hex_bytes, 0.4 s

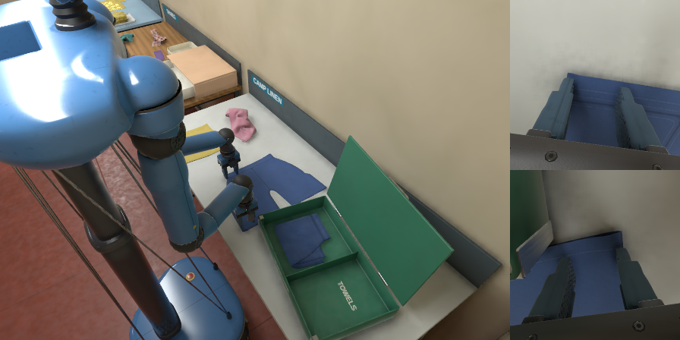R -80 1085 800, 0 100 0, -88 0 -48, 45. L -159 1092 1087, 0 100 0, 85 0 52, 45. Base. Camera 1111, -3 70 71, 100 4 0

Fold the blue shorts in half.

80380481F80080080085780180481F800800800857800800800
